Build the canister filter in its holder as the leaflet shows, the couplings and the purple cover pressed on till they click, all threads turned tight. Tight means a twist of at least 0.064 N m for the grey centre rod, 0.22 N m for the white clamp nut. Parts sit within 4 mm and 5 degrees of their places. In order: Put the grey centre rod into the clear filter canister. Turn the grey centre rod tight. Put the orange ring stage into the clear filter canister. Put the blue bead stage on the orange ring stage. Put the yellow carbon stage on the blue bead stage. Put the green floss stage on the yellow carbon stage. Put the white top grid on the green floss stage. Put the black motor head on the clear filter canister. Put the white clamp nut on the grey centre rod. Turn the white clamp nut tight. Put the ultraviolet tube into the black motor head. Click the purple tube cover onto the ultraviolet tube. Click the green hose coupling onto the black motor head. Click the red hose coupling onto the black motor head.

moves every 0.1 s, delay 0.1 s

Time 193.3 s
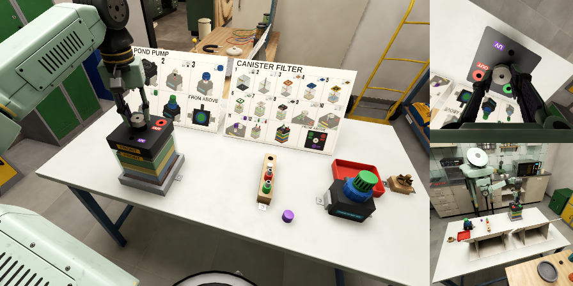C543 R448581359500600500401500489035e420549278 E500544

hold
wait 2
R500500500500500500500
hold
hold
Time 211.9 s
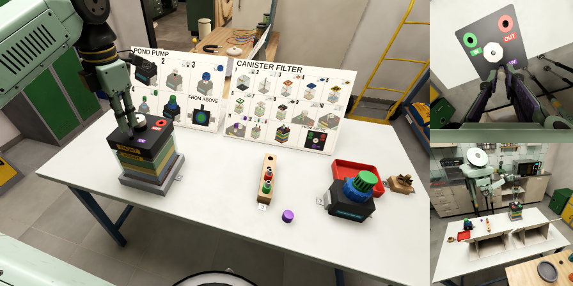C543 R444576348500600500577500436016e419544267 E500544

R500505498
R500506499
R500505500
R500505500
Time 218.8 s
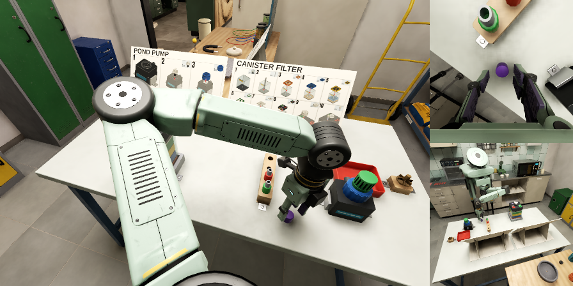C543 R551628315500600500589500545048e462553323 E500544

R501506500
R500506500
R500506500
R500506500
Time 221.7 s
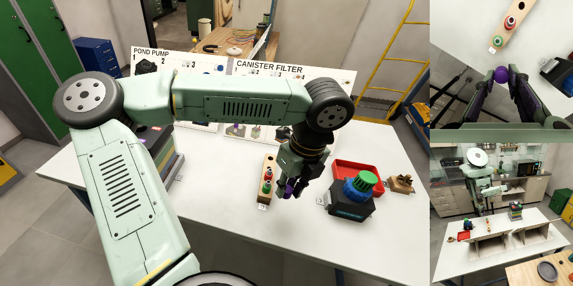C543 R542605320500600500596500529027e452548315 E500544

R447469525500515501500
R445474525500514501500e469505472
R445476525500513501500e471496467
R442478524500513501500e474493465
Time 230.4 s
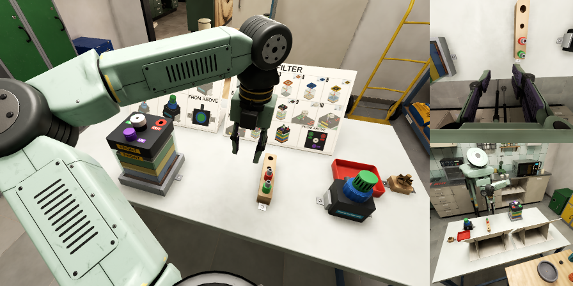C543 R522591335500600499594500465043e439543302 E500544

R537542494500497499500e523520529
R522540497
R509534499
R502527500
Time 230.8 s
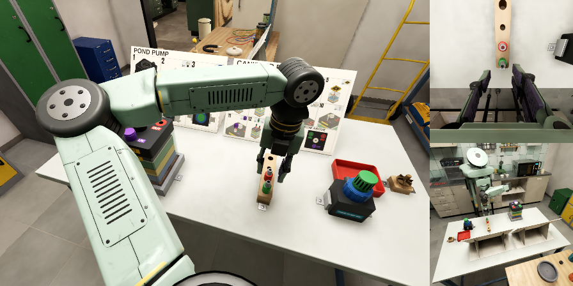C543 R537607332500600499595500470043e449550314 E500544

R500520500
R500512500
R499506500
hold
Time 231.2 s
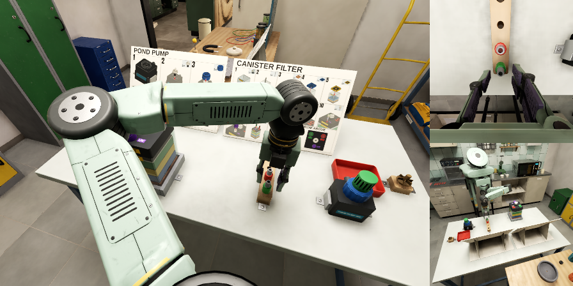C543 R538616332500600499595499469043e449553315 E500544

R500501500
hold
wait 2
R500502500
R500505500
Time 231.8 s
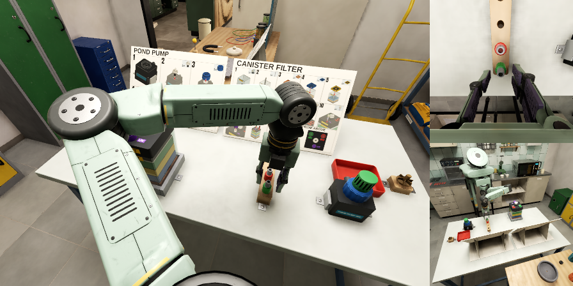C543 R538617332501600499595499469043e448554315 E500544

R500506500
R500506501
R500506500501500501500
R500506500
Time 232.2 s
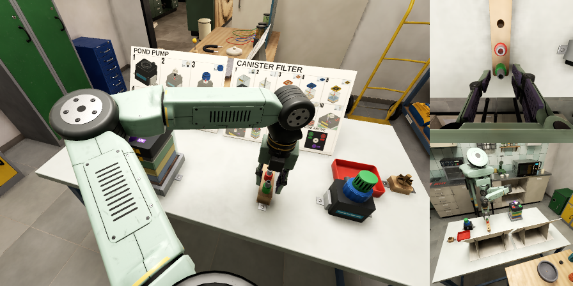C543 R538619332501600499595499469043e449555316 E500544

R500505500
R500506500
R500506500
R500506500
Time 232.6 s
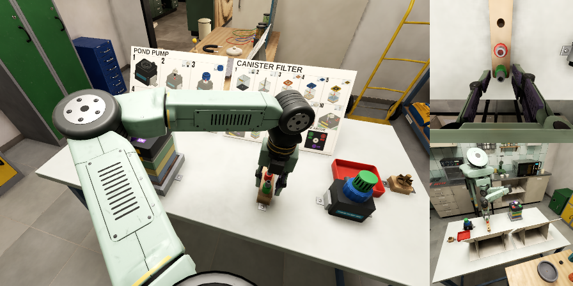C543 R538621332500600500595500469043e449555316 E500544

R500506500
R500506500
R500505500
R500503500
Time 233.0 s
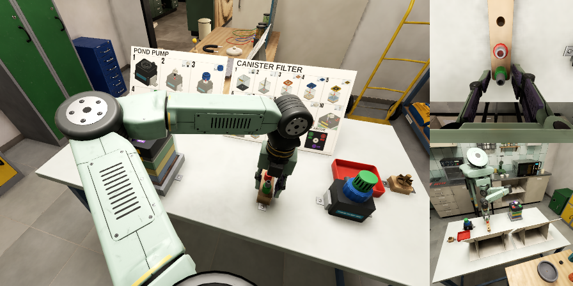C543 R538624332500600500595500469043e449556317 E500544

hold
hold
R500500500500500500460
R500500500500500500460
R500500500500500500460
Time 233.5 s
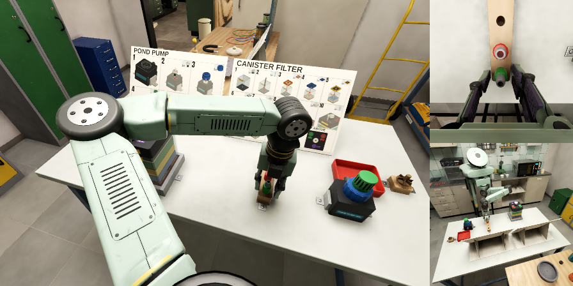C543 R538625332500600500595500469043e449557317 E500544

R500500500500500500462
hold
hold
hold
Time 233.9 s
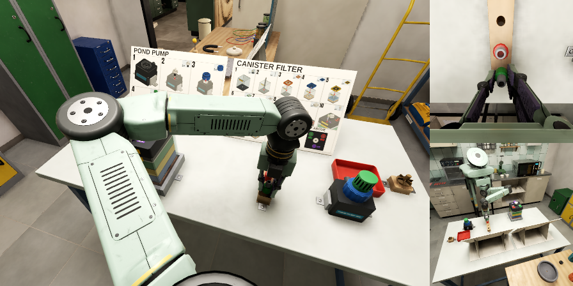C543 R538625332500600500595500469023e449557317 E500544

hold
hold
hold
R500491500
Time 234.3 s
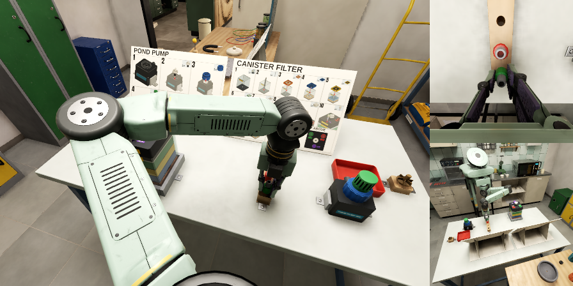C543 R538625332500600500595500469022e449557317 E500544

R499480500
R496467502500501500500
R490460504500503500500
R477455510499505500500
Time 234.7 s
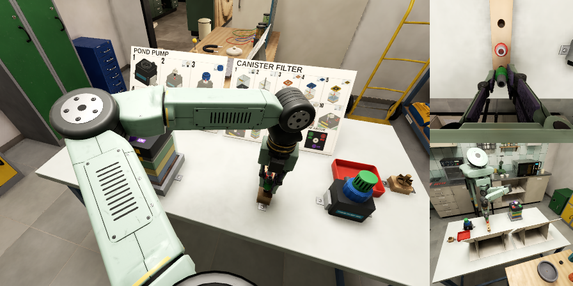C543 R537617332500600501595500469022e448553315 E500544

R464457515499506500500e477495479
R455459519499508500500
R452463520500510500500
R450466521500511501500
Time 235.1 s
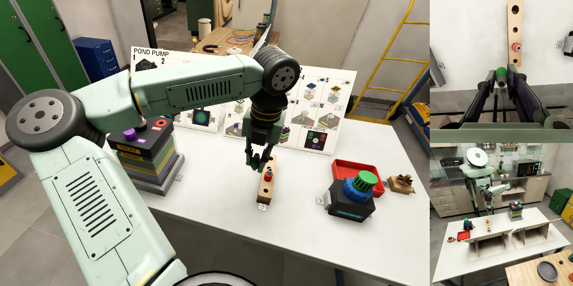C543 R522598339501600500591499459022e437551304 E500544

R449468521500510501500
R447469522500509501500e485495479
R447470522500509501500e489486477
R446470523500509501500e491486479
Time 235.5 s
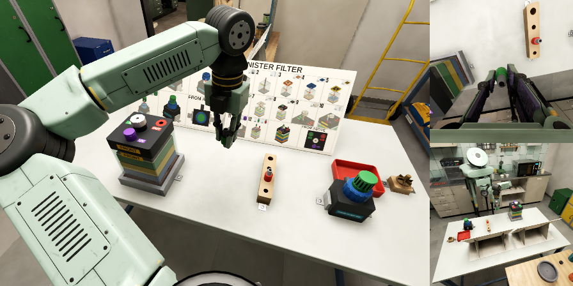C543 R501584348501600500585499447022e430549295 E500544

R446471522500509501500
R445473522500510501500e496488485
R444476523500511501500e499485486
R443478523501509501500
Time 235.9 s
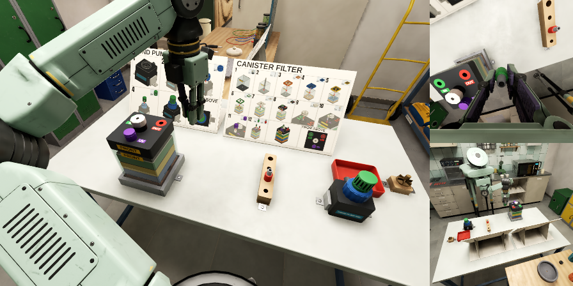C543 R482574356501600499578499437022e429546290 E500544

R442482522501507501500
R441489522501506501500
R440495522500507501500
R446505519500508501500
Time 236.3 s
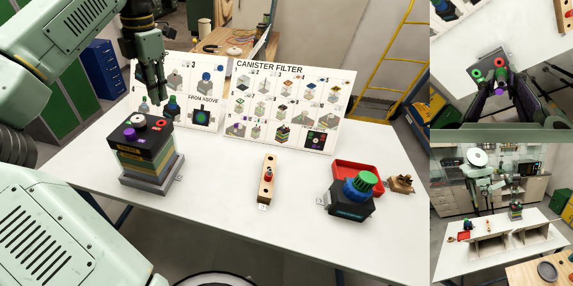C543 R459566365501600500570499429022e429543289 E500544

R456515515500507501500e499504501
R474523509501505502500e496502495
R489526504e493505493
R498525501e492508494
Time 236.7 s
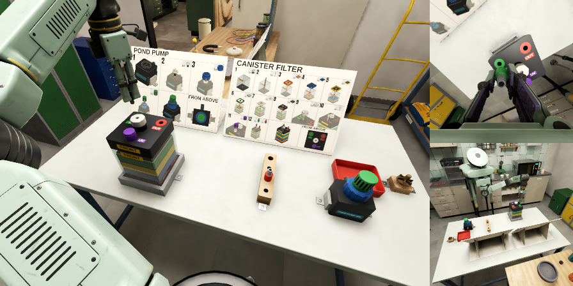C543 R441570371501600499563499422022e428544289 E500544

R500521501
R500513501
R500506500
hold
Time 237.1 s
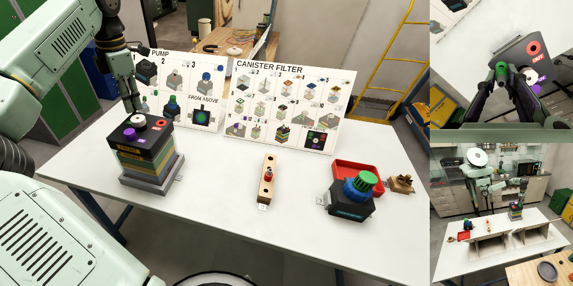C543 R441579371500600500563500422022e426548287 E500544

R500501500
hold
hold
hold
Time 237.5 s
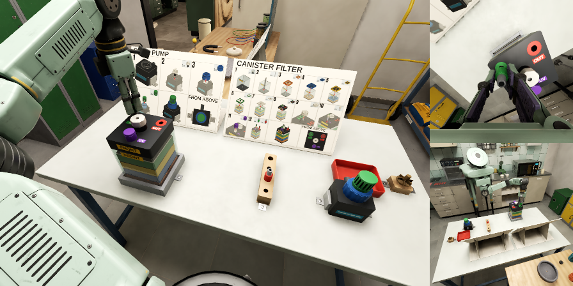C543 R440580371500600500563500422022e425548287 E500544

R499502499
R499505499
R499506500
R500506500
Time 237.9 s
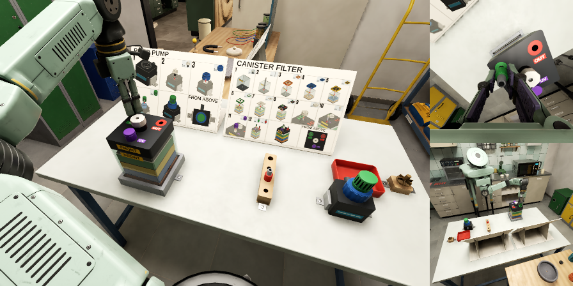C543 R440581371500600500563500422022e425549287 E500544

R500506500
R500506500
R500506500
R499507500
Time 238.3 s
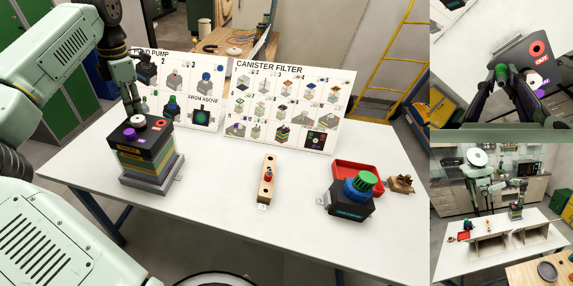C543 R440583371500600500563500422022e424550287 E500544

R499508500
R499510500
R499509500499500500500
R499510500
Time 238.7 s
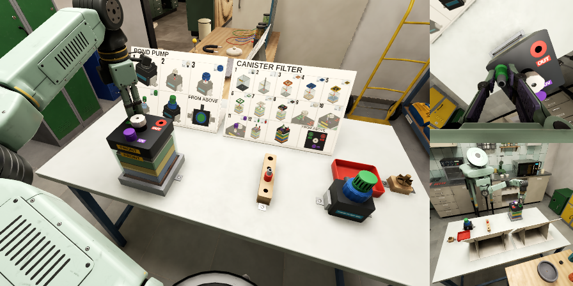C543 R440585371500600501563500422022e424551287 E500544

R499512500
R499514500
R499514500
R499514499
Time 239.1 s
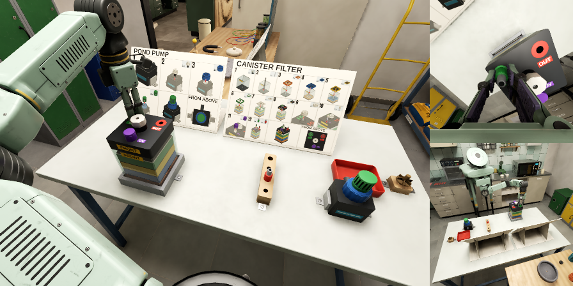C543 R440586372500600501562500422022e423552287 E500544

R499517500
R499501501499500500500
R499501500
R499501500
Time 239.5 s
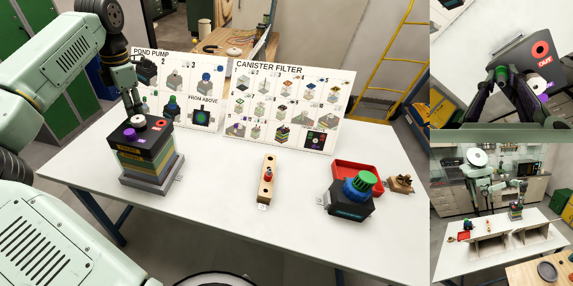C543 R440586371501600500562500422022e424551286 E500544

hold
hold
hold
R499500499
R499499499
hold
hold
hold
R499498499
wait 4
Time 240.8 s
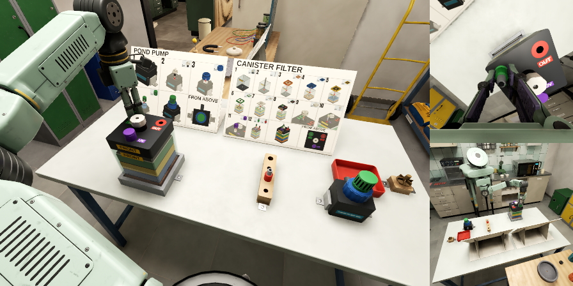C543 R440586371501600501562500422022e424551286 E500544

R500500500500500500500
hold
hold
hold
R500500500500500500513
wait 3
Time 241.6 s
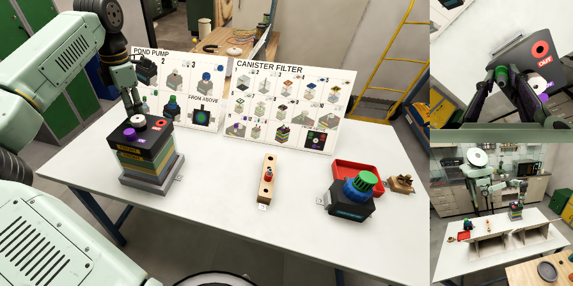C543 R440586371501600501562500422029e424551286 E500544

hold
hold
R500490499
R499479499499500501500
R500467499
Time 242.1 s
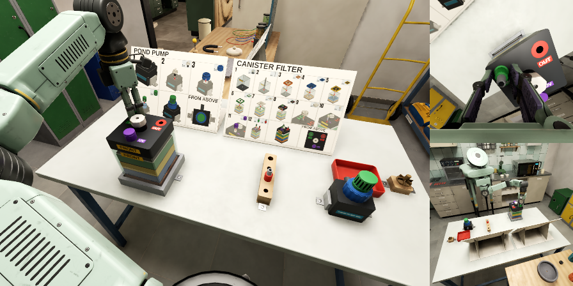C543 R440585371501600500562500422035e424551286 E500544

R505463499500498500503
R522467494500495500500
R542478489500492500504
R556492485500492501500
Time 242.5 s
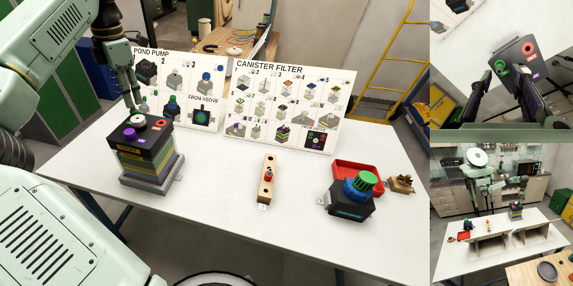C543 R443571370500600500565500424038e428544288 E500544

R559501484500492500500
R559509484500493500500
R561514484500493499500
R559517484499492499500
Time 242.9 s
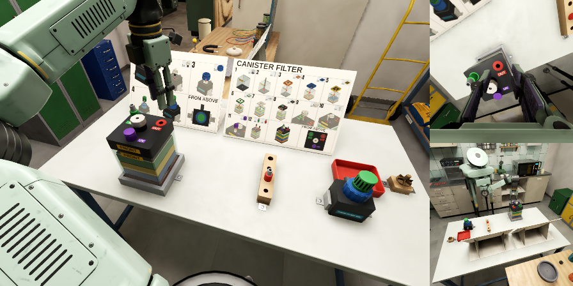C543 R467570364499600500573501432041e430540287 E500544

R559520484499490499500
R558522484500490499500
R557524484500490499500e510508521
R558525484500491499500e513511526
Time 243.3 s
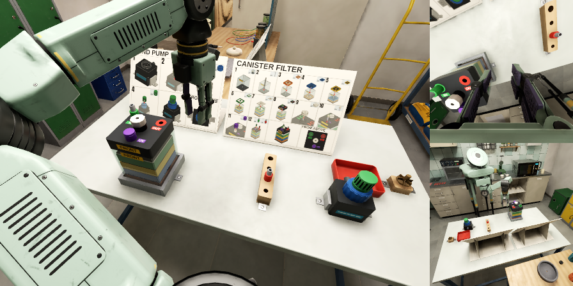C543 R491578357499600500581501441041e433538291 E500544

R558526485500491499500e517507526
R556527485500491499500e519511529
R555528485500490499500e522514531
R553531486499489499500e525511530
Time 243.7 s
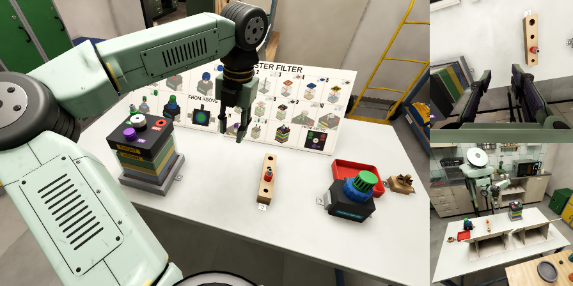C543 R514588351499600500588501453041e440542302 E500544

R550533486499489500500e526517531
R545535487500491500500e524522530
R536538490500494499500
R522536494500496499500
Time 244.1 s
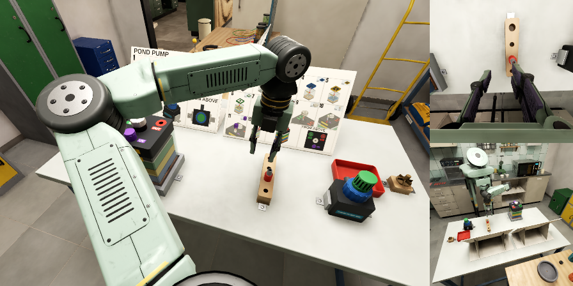C543 R534602345498600499594501466041e451548315 E500544

R509532497
R501525500501499499500
R500519500
R499512500
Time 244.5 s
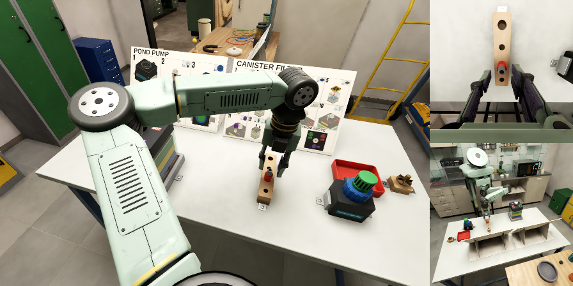C543 R540615343499600499595501470041e454554319 E500544

R500506500
hold
hold
R499500500
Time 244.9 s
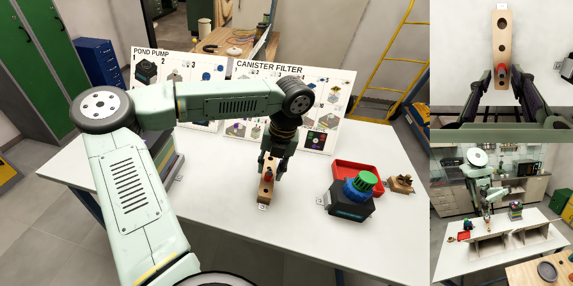C543 R540618343500600500595500470041e453555319 E500544

hold
R500501500
R501503500
R501505500
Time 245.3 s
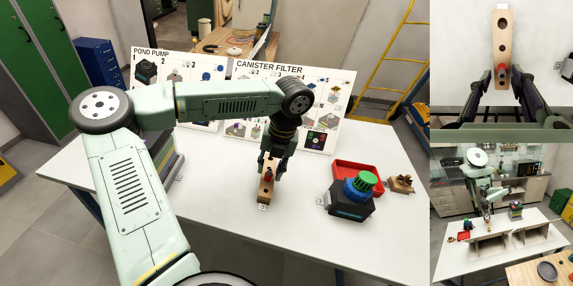C543 R540619343500600500595500470041e453555319 E500544

R500505500
R500506500
R500506500
R500506500
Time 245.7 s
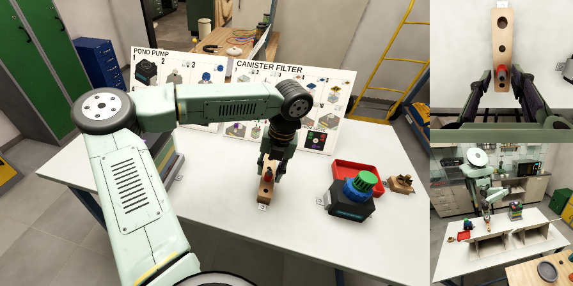C543 R540621343500600500595500470041e453556319 E500544

R500506500
R500506499
R500506499
R500506500
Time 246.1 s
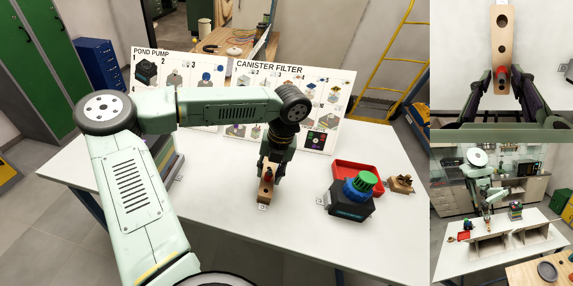C543 R540623343500600500595500470041e453557320 E500544

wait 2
R500500500
hold
R500500500500500500460
hold
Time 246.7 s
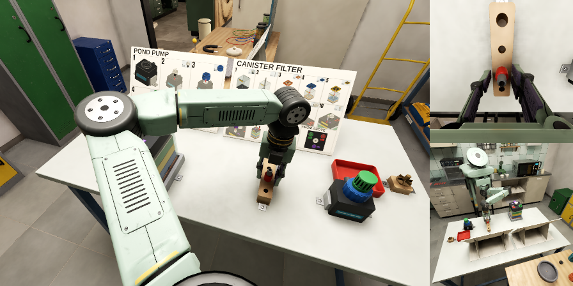C543 R540625343500600500595500470041e453558320 E500544

hold
hold
hold
hold
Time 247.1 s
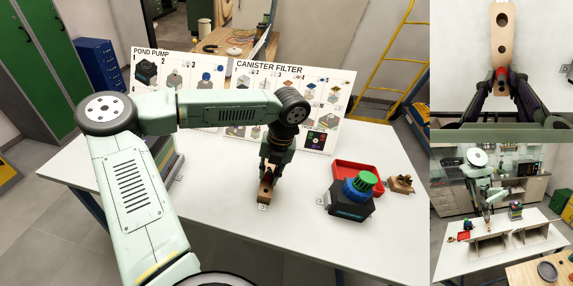C543 R540625343500600500595500470023e453558320 E500544

hold
hold
hold
hold
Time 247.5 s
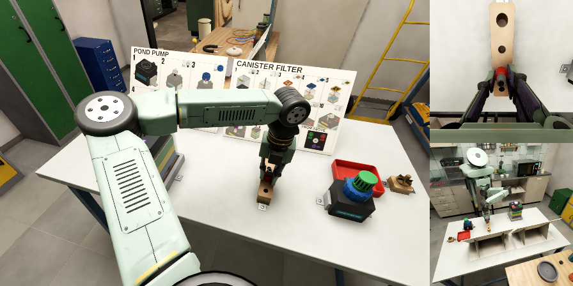C543 R540625343500600500595500470022e453558320 E500544

R500492500
R500482500
R498470501
R494462502
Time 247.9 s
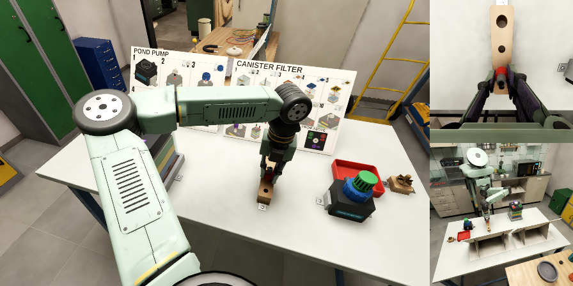C543 R540621343500600500595500470022e453556319 E500544

R483456505
R472455508e483487483
R461458510
R455461512
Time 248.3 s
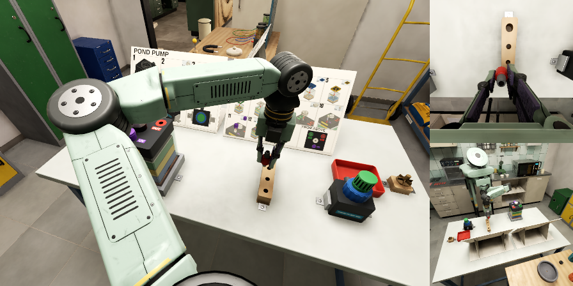C543 R534604345500600500595500470022e449550314 E500544

R452465513
R450467514
R449469514
R449472514
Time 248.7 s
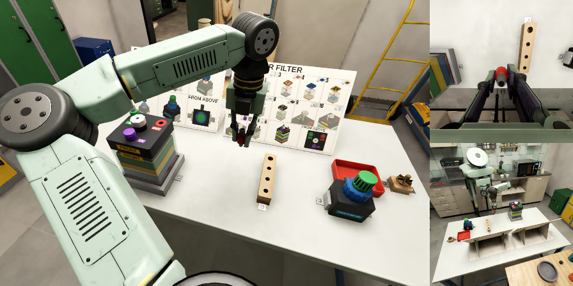C543 R515589350500600500595500470022e439547304 E500544

R447473514
R447474514
R446476514
R445478515
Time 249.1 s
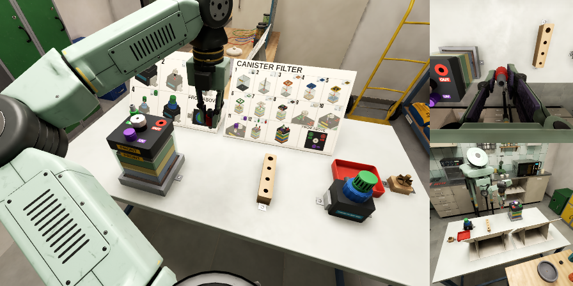C543 R491576357500600500595499470022e431545294 E500544

R445482515
R446484515e497489486
R452492513e497490487
R460501511e496497491
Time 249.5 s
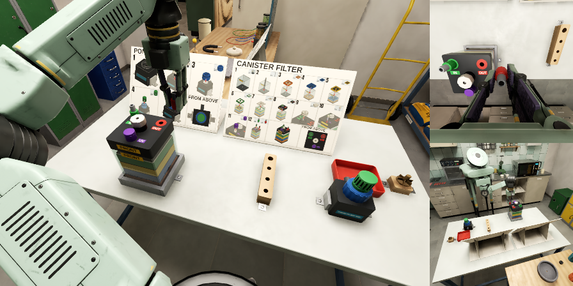C543 R471570362501600499595499470022e430544290 E500544

R477514507
R492522503
R500523500
R500519500
